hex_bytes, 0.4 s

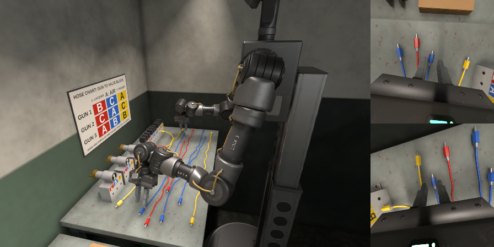R -21 600 1315, 7 95 30, 97 1 -24, 25. L -190 600 606, -13 95 -28, -91 0 41, 25. Base. Camera 1512, -1 39 92, 100 2 0

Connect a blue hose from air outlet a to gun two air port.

77A8059D9800800800C6A76C8059D98078017E4C6A800800800
